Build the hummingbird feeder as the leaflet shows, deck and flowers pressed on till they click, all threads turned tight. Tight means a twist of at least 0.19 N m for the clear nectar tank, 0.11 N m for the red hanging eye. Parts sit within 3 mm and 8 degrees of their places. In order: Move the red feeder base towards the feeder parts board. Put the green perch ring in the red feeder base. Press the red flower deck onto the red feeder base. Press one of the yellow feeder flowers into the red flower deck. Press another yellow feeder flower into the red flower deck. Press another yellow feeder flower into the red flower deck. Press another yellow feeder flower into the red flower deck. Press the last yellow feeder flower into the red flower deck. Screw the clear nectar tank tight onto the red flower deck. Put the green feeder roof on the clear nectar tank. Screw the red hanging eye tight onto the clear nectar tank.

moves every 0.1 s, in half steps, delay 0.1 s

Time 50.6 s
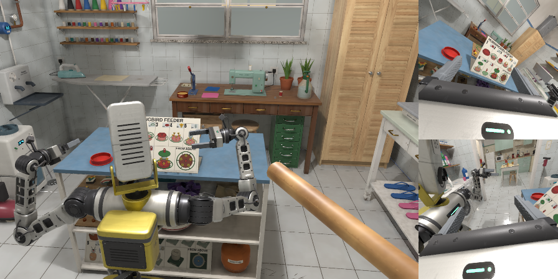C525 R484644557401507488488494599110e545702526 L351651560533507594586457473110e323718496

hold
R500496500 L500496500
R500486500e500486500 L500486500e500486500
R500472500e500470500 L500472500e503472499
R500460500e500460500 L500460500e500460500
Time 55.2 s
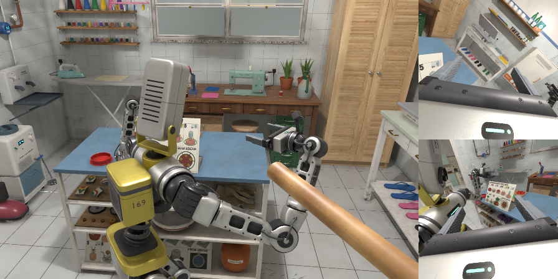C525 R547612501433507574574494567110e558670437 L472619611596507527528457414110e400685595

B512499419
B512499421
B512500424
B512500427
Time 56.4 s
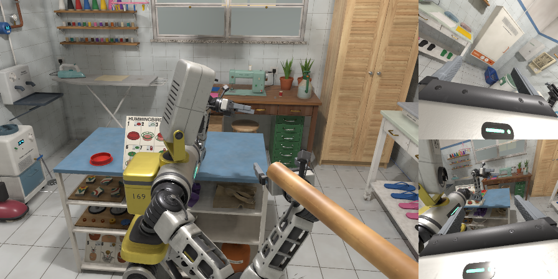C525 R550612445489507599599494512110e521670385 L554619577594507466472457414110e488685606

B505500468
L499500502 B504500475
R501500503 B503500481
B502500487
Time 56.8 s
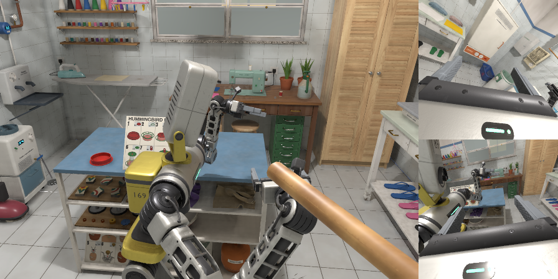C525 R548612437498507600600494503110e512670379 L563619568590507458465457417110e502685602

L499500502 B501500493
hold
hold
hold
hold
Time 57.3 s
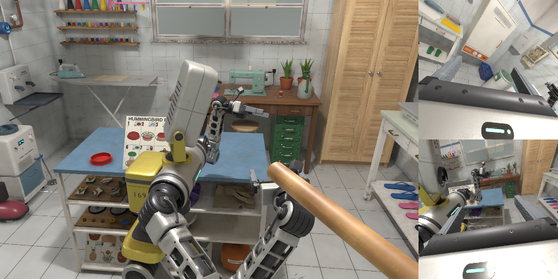C525 R547612435499507600600494501110e510670378 L565619567590507456463457418110e505686601

hold
B503500502
B507500505
B511500507
B514500509
B517500512
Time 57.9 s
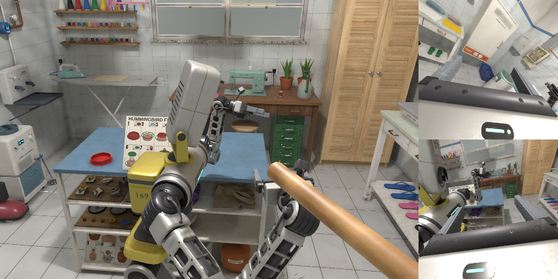C525 R551612436498507600600494502110e514670378 L566619567590507457464457417110e506686601

B520500514
B523501516
B526501518
B530501521
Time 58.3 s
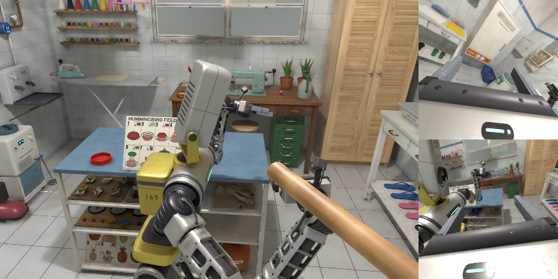C525 R561612438494507600600494506110e527670379 L571619570592507461468457416110e510686601

L500500500 B533500523
B536500525
B539501527
B542502529
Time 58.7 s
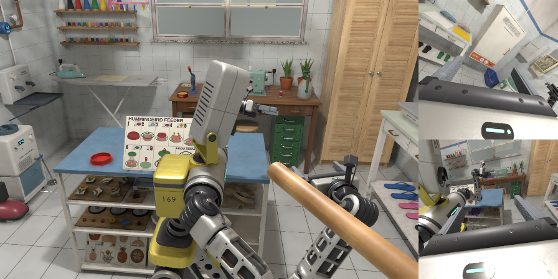C525 R579612442487507599599494513110e549670380 L580619574594507468474457414110e516686601

B544502531
R502500501 B547501533
B550501535
B552502537
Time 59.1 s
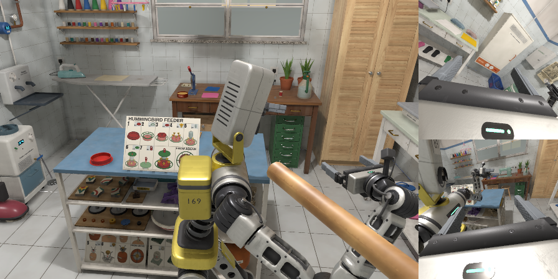C525 R602612449478507597597494523110e578670386 L590619582597507477482457412110e525686602

B555502538
R499500502 B557502540
B559502541
B561502543
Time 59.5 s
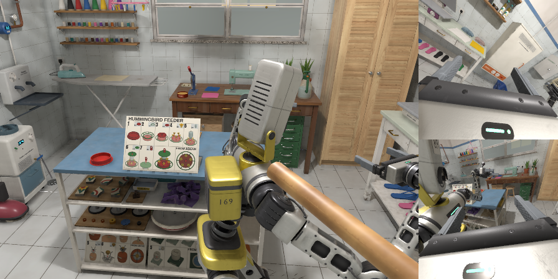C525 R630612462466507594594494534110e614670396 L603619592599507488493457410110e535686604

L499500502 B563503544
B565503545
B567503546
B568503548
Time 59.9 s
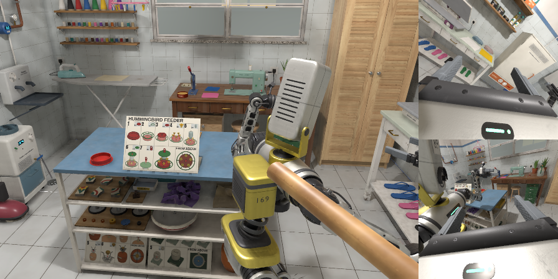C525 R660612480454507588588494547110e653670412 L615619605600507502505457410110e546686609

B569503549
B571503549
B572503550
B573503551
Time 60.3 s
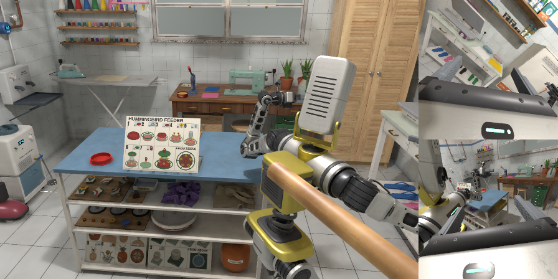C525 R690612505441507581580494559110e693670437 L626619621598507517518457412110e558685615

B573504551
B574504551
L499502502 B574504552
B575503553
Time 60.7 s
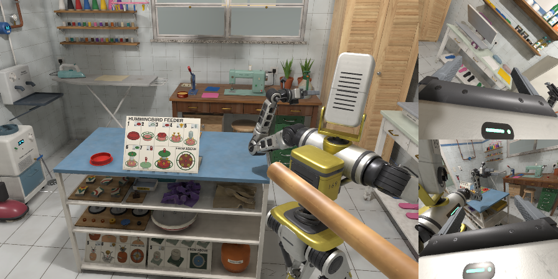C525 R717612536429507570570494571110e730670469 L636619641594507532532457416110e570685623

B575503552
B575503552
B575504552
B575504552
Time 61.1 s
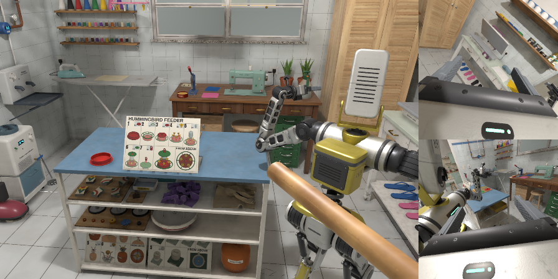C525 R739612571419507558558494582110e764670507 L643619662588507547545457422110e580686633

B574504552
B573503552
B572503551
B572503550
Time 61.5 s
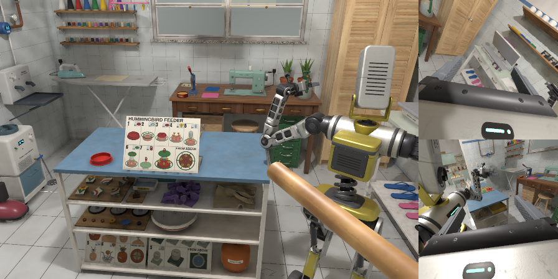C525 R755612609410507544544494590110e790670550 L645619683579507561557457430110e588686645

B571503549
B570503548
B568503547
B566503547
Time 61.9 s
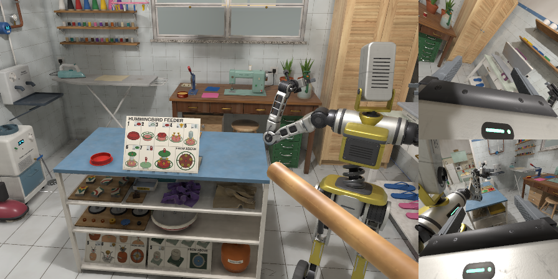C525 R765612648405507530529494595110e808670594 L645619704569507572567457440110e594686658

B565503546
B563503544
B561502543
B559502541
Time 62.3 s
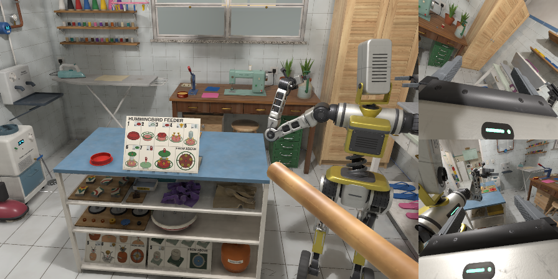C525 R768612684402507516516494599110e818670637 L641619723558507581575457450110e598686670

B558502540
B555502538
B552502537
B550502535
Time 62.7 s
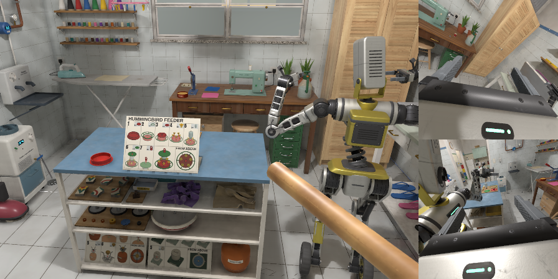C525 R767612716400507504503494600110e823670676 L636619739548507588581457460110e600686681

L500500500 B548501533
B545501531
B542501529
B539501527
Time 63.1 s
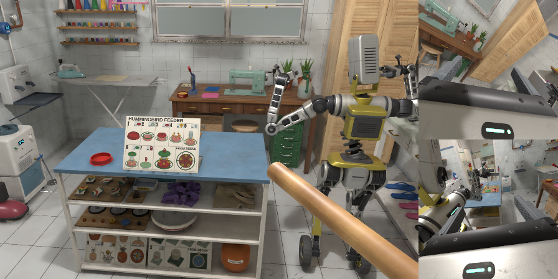C525 R763612743400507493493494600110e822670708 L631619752538507592584457468110e600686690

B536501525
B533501523
B530500521
B526500519
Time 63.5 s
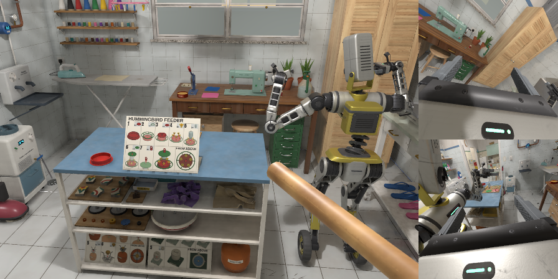C525 R758612762401507486485494599110e820670733 L626619761531507595587457475110e600686697

B523500516
L500498500 B520501514
R501500498 B517501512
L500500500 B514500510
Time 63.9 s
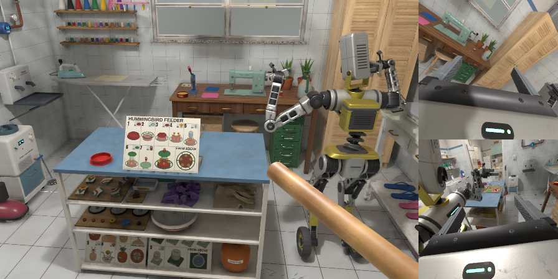C525 R754612775402507480480494598110e817670749 L622619767526507596588457479110e599686702

B510500507
B507500505
hold
hold
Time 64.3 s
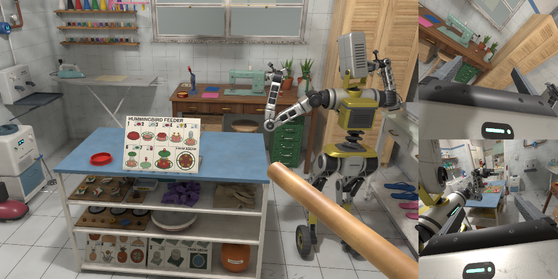C525 R752612780403507478478494597110e816670756 L620619769524507597588457482110e599686704

hold
hold
hold
hold
Re480510512
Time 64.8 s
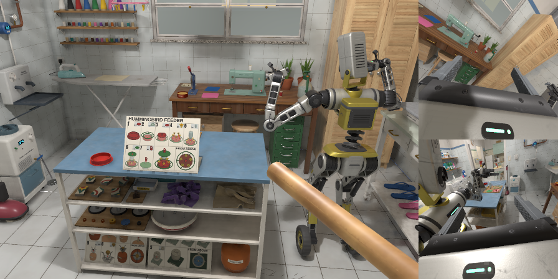C525 R752612780403507478478494597110e816670756 L620619769524507597588457482110e599686704

Re461516522
Re453516525
Re451514524
hold
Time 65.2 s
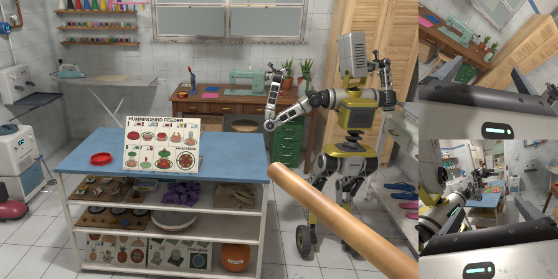C525 R752612781403507478478494597110e809673760 L620619769524507597588457482110e599685704

Re487502507
hold
hold
hold
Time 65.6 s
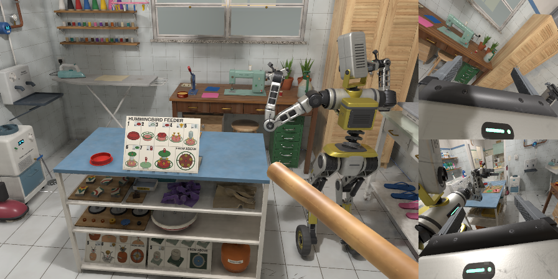C525 R752612780403507478478494597110e805674762 L620619769524507597588457482110e599686704

B503500502
B510500507
B520500515
B530501522
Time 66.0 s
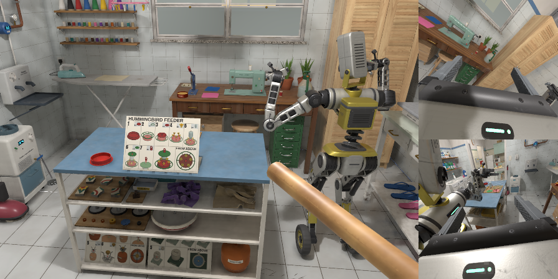C525 R751612783403507477476494597110e804674764 L619619770522507597589457483110e599686704

B540501528
B548501534
L499500502 B554502539
B559503543
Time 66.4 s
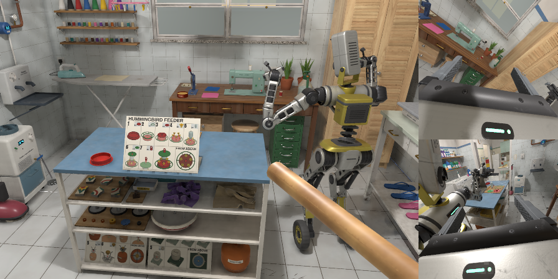C525 R741612805406507468467494594110e797674788 L611619780513507599590457491110e597686711

R497500501 B563503546
B566503548
B567503548
B566503548
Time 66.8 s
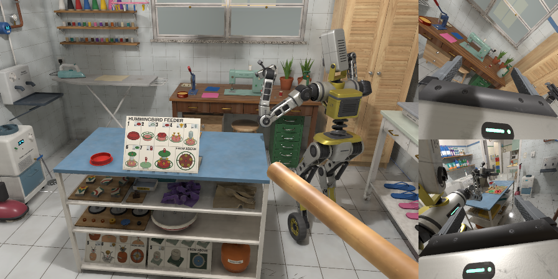C525 R722612836411507454454494589110e780674826 L597619792499507600590457504110e594685722

B563502546
B560502543
L501500498 B555502540
B549502536
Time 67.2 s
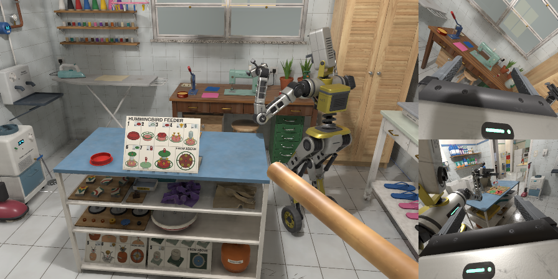C525 R700612863418507443442494581110e758674862 L582619802485507599589457517110e588685733

B541501530
B532501523
B522501516
L500500500 B513500509
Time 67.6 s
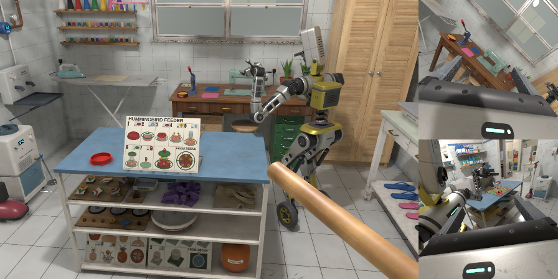C525 R684612878424507436435494576110e741674884 L572619807477507597587457524110e584686739

B505500505
B505500506
B512500513
B522500523
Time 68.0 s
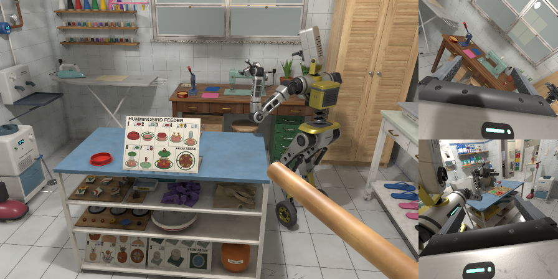C525 R681612880425507434434493575110e737674889 L570619807474507596586457526110e583686740

L498502504 B530501531
B536501538
L499500497 B542501545
B548502552
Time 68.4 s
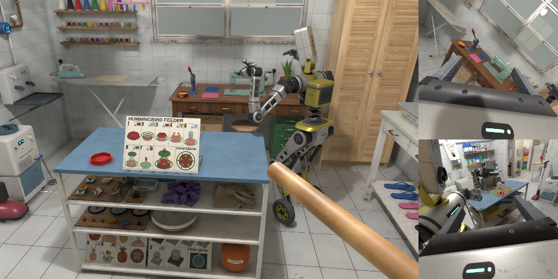C525 R664612890432507427427494568110e721674902 L561619806465507593583457535110e581686741

B554503558
B558504563
B562504567
R498500499 B565504570
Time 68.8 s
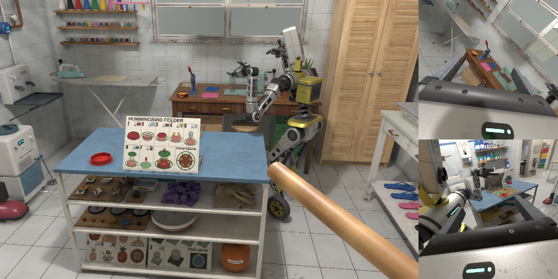C525 R631612904447507416415494553110e687674925 L546619802448507585575457550110e578686741

B567504573
B569505575
B570505575
B569505575
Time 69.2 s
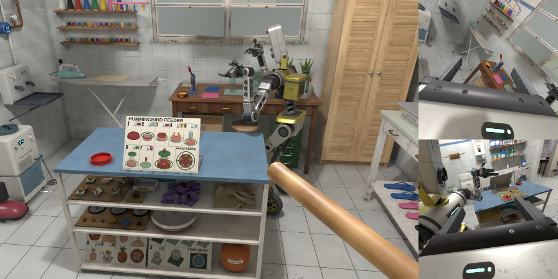C525 R588612912467507406406494532110e638674945 L528619793430507571562457565110e573686741

B568505574
B567505572
B564504569
B560504566
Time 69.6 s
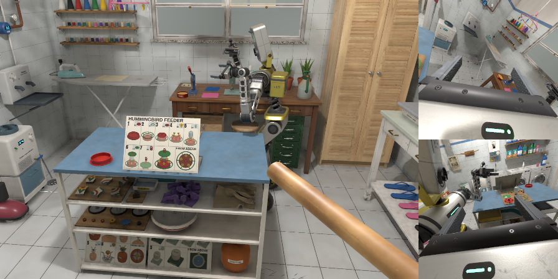C525 R544612909489507401401494510110e586674953 L513619781416507554546457578110e568686740

B556503561
B551502556
B545502549
B539502543
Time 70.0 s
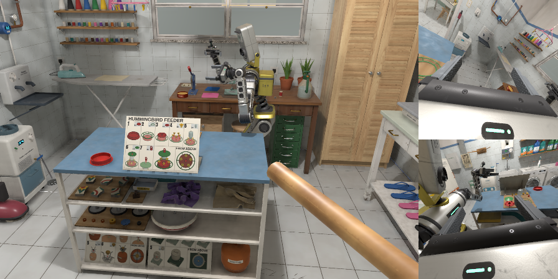C525 R511612900508507401401494492110e541674950 L503619768408507537531457585110e565686738

B533501536
L500500500 B526500528
B518500519
R504498502 B511500511
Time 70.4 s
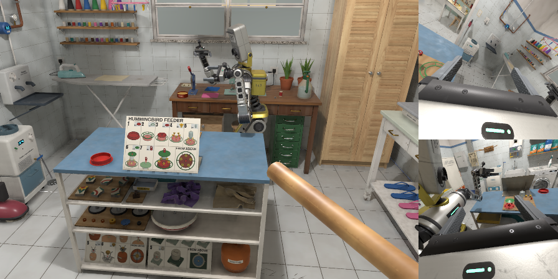C525 R493612893518507402402494482110e516674945 L498619760404507528522457587110e563686737

L502500501
hold
hold
hold
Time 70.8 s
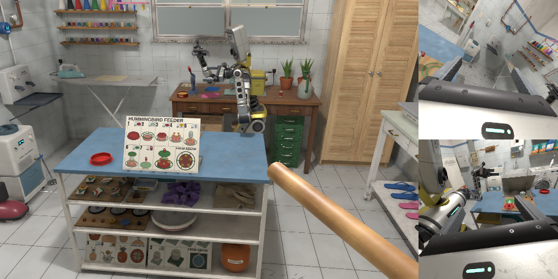C525 R491612892519507402402494481110e511674944 L498619760404507527521457588110e563686737

hold
hold
B504500500
B509500499
B515500499
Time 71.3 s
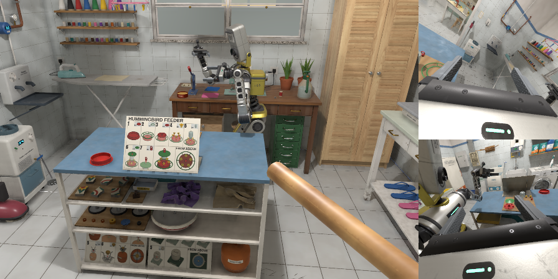C525 R491612892519507402402494481110e511674944 L498619759404507527521457588110e562686737

B521500498
B527500498
B533500497
B538500497
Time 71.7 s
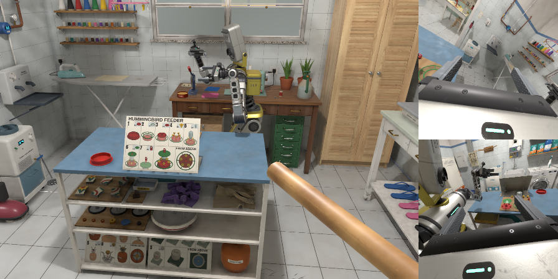C525 R482612893518507402402494481110e502674945 L488619760404507527522457588110e553686737

B542500497
B546500496
B550500496
B555500496
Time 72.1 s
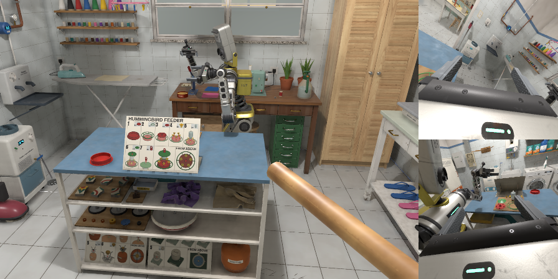C525 R464612894517507402402494482110e485674946 L469619762404507528523457587110e533686738

B559499495
B562499494
B564500495
B567500495
